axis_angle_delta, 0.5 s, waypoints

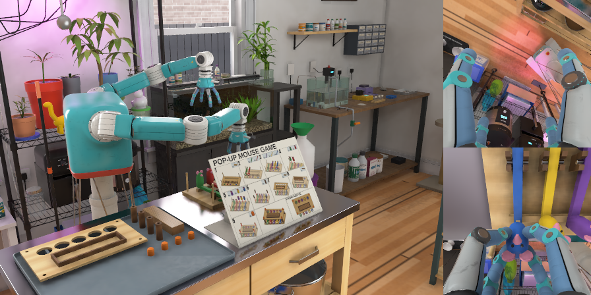R 582 -225 1028, -1 0 -100, -91 42 0, 24, tips 0 -18 123, 19 0 124, 0 19 123, -18 0 124. L 542 95 1225, 0 0 -100, 0 -100 0, 126, tips 0 73 123, 73 0 123, 0 -73 123, -73 0 123. Base. Camera -110 -1872 1625, 33 90 -29, 94 -35 -2

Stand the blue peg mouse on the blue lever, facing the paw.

right position: -0.1 -0.1 -0.2; rotation: 0.41 -0.91 -0.05 0.3; gripper: 0.9; thumb: 0.0 1.4 -0.8; index: -2.2 -0.1 -1.1; middle: 0.0 -2.0 -1.1; ring: 2.1 0.0 -1.1
left position: -0.1 0.0 0.0
base: 0.0 0.0 0.0
